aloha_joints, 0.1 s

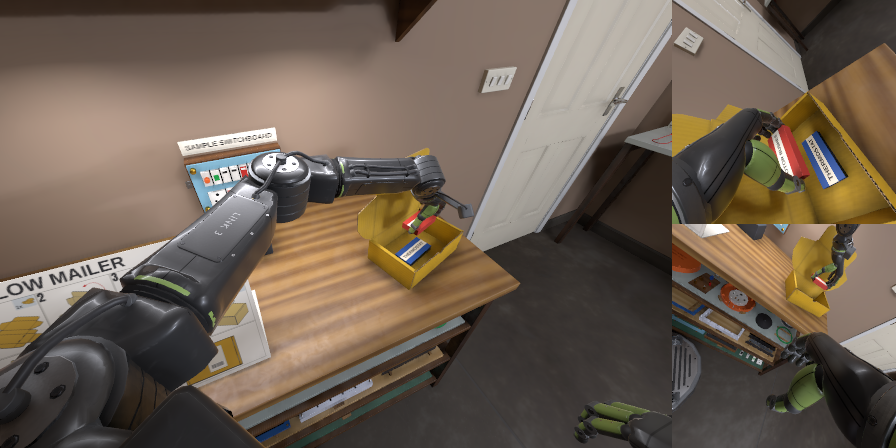R joints 51 89 -62 138 82 -45 -1, 330 -238 131, 1 1 -100, 64 77 2, 63, tips 15 8 125, 21 86 125, 4 86 125, -13 86 121, -27 88 109. L joints 91 19 -102 59 67 -52 31, 694 128 132, 7 20 -98, -96 29 0, 85, tips 16 3 125, 21 -97 125, 4 -97 125, -12 -96 122, -28 -93 108. Torso joints 453. Base. Head 31 40. Camera 96 42 592, 65 40 -64, 52 -85 0
[1.586, 0.327, -1.775, 1.024, 1.172, -0.908, 0.537, 0.88, 0.016, 0.003, 0.125, 0.021, -0.097, 0.125, 0.004, -0.097, 0.125, -0.012, -0.096, 0.122, -0.028, -0.093, 0.108, 0.893, 1.548, -1.086, 2.403, 1.427, -0.789, -0.018, 0.65, 0.015, 0.008, 0.125, 0.021, 0.086, 0.125, 0.004, 0.086, 0.125, -0.013, 0.086, 0.121, -0.027, 0.088, 0.109, 0.453, 0.000, 0.000, 0.000, 0.547, 0.699]

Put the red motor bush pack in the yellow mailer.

[1.524, 0.310, -1.781, 0.995, 1.124, -0.862, 0.563, 0.73, 0.015, -0.018, 0.126, 0.021, -0.086, 0.127, 0.004, -0.089, 0.125, -0.012, -0.092, 0.122, -0.028, -0.093, 0.108, 0.893, 1.547, -1.085, 2.402, 1.427, -0.789, -0.018, 0.65, 0.015, 0.008, 0.125, 0.021, 0.086, 0.125, 0.004, 0.086, 0.125, -0.013, 0.086, 0.121, -0.027, 0.088, 0.109, 0.453, 0.000, 0.000, 0.000, 0.546, 0.699]
